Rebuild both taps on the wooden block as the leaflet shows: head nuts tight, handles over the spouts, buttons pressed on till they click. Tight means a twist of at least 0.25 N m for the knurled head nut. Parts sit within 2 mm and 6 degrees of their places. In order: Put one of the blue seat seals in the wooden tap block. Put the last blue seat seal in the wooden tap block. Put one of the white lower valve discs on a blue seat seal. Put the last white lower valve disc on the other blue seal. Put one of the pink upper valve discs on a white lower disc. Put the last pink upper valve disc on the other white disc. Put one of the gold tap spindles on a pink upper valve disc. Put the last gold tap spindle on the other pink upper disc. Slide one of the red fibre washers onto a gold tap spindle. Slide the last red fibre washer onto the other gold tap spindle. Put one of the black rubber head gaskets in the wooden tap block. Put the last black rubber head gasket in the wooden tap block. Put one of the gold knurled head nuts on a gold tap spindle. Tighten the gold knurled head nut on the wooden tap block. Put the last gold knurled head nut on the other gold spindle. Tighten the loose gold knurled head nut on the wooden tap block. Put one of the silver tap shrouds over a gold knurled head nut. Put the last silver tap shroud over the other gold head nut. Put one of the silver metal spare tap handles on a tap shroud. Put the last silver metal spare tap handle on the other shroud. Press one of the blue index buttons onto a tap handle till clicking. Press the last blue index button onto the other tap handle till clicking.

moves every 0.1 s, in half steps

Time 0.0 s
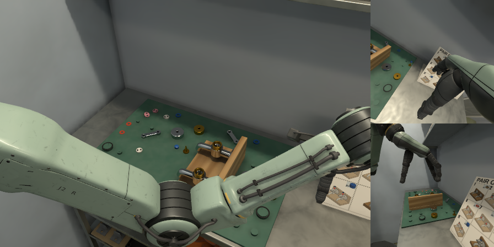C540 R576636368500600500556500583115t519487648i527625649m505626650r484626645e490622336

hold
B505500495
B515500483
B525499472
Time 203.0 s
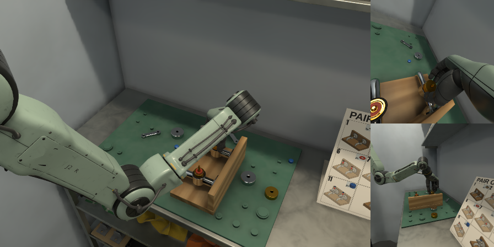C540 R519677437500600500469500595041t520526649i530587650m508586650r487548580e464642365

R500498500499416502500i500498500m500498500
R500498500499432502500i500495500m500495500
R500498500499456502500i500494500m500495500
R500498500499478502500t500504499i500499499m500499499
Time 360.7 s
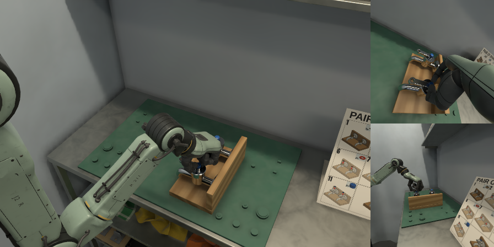C540 R504675409500600500576500565001t523541628i524570630m508554575r486551567e423653337

R498514499
hold
hold
R500504500
R500498500
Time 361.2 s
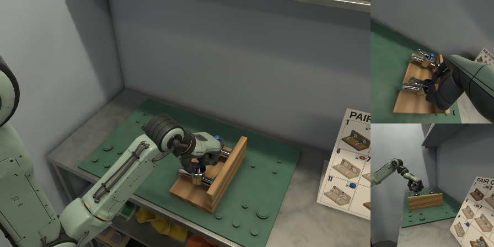C540 R504675409500600500576500565001t523541628i524570630m508554575r486551567e423653337

R500496500
R498494499
R498494499
hold
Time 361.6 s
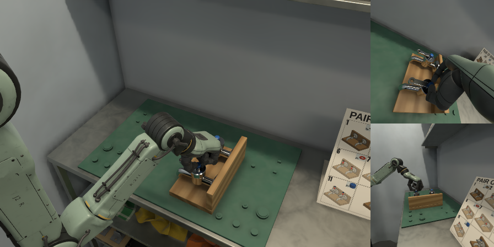C540 R504674409500600499576500565001t522541629i524570630m508554575r486551567e423653337

hold
R500502500t500504499
R500504500t500502499i500498499
R500504500t500500499i500501500
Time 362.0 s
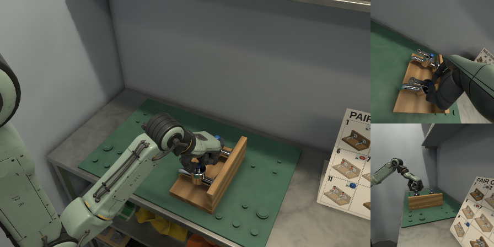C540 R504674409500600499576500565001t522541629i524570630m508554575r486551567e423653337

Rt500499500
Ri500501500
Rt500498500i500502500
Rt500497500i499503500
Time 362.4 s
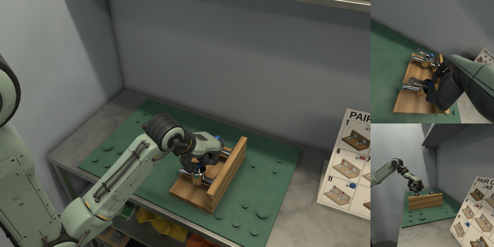C540 R504675409500600499576500565003t522540629i524571630m508554575r486551567e423653337

R500498500t500496500i499504500m500500501r500500501
R500492500t500498500m500499506r500498506
R500486500m500498509r500497508
R500482500m500498509r500497508
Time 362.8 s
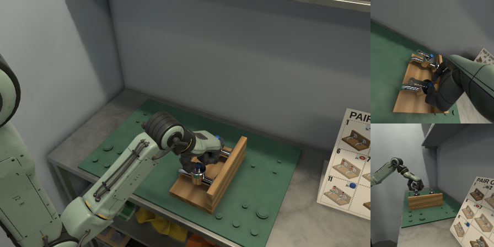C540 R504673409500600499576500565007t522537628i524575630m508552581r486549572e423653338

R500480500m500500507r500499506
R500486500m500501505r500500504
hold
Rr500500502
